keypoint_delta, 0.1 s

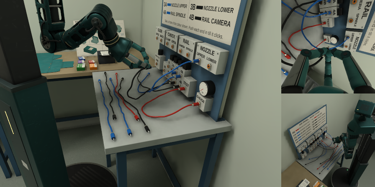R 28 234 712, 84 53 10, 52 -74 -44, 0, tips 0 -11 150, 0 0 145, -10 6 151. Base. Camera 444, 1 46 89, 100 -2 0

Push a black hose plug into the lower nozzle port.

R547488490487525496517474465t500528480i475485474m535480467
